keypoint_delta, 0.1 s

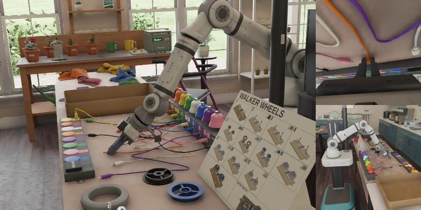R -181 486 1249, -71 70 1, -1 0 -100, 11. Base. Camera 1302, -1 26 97, 100 4 0

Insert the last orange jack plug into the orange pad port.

R500497500500501491501501511 B500500500
